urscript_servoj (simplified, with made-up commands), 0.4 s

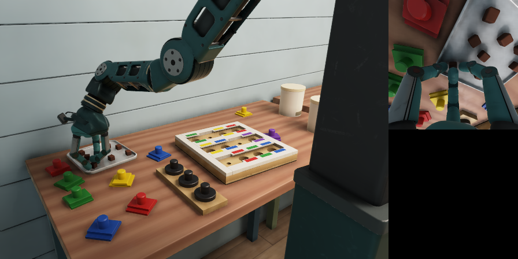R joints -26 32 51 40 -77 95, 485 274 21, 0 0 -100, 23 -97 0, 18, tips 0 -21 152, 19 11 152, 8 -5 136. Torso joints 772. Base. Camera -286 366 411, 82 -43 -37, -46 -89 0
servoj([-0.4516, 0.5659, 0.8865, 0.7044, -1.3395, 1.6599])
rq_move(223)
set_thumb([0.000, -0.021, 0.152])
set_index([0.019, 0.011, 0.152])
set_middle([0.008, -0.005, 0.136])
set_torso([0.772])
set_base([0.000, 0.000, 0.0000])

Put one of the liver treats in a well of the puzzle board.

servoj([-0.4516, 0.5652, 0.8876, 0.7041, -1.3400, 1.6603])
rq_move(235)
set_thumb([0.000, -0.016, 0.152])
set_index([0.014, 0.008, 0.152])
set_middle([0.009, -0.005, 0.135])
set_base([0.000, 0.000, -0.0003])
